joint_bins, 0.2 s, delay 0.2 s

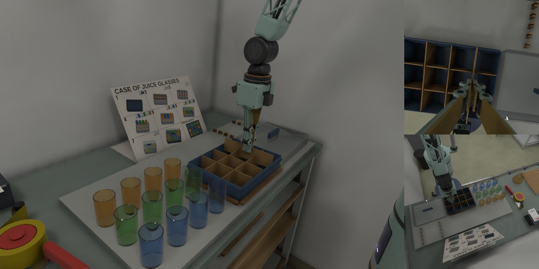R joints 1 31 129 -1 19 0, 606 -10 943, 0 -1 -100, 0 -100 1, 1. Torso joints 151. Camera 202 780 1363, 57 -72 -40, -77 -64 5

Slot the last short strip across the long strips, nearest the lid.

128 129 128 128 126 128 0 128
